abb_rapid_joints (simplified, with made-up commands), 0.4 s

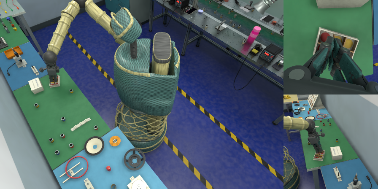R joints 128 24 56 113 103 57 64, 690 12 849, 24 5 -97, 27 -96 2, 2. Torso joints 443. Camera -46 938 1987, 3 -58 -81, -100 -5 1
MoveAbsJ [127.5,24.0,55.6,113.3,102.6,57.3,63.7], v10, fine, tool0;
g_MoveTo 2.3;
Set_torso [442.9];

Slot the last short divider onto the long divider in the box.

MoveAbsJ [125.6,23.4,56.2,110.4,107.2,60.0,59.6], v30, fine, tool0;
g_MoveTo 0.0;
